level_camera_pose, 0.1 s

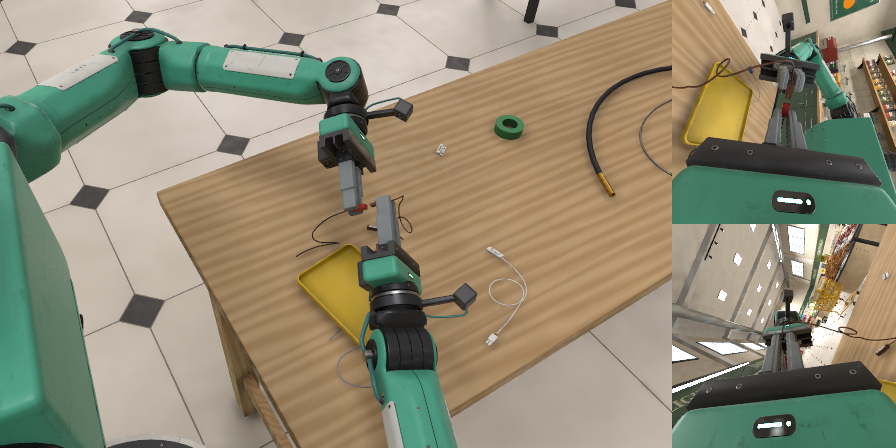R 79 609 575, -6 -31 95, 42 85 31, 9. L 33 625 596, 7 31 -95, -42 -85 -31, 9. Camera 789, 1 75 67, 100 -1 0
R520652394494469595542585531009 L508656399507531405458415469009

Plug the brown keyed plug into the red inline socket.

R519653394494469595541586530000 L508656399507531405458415469000
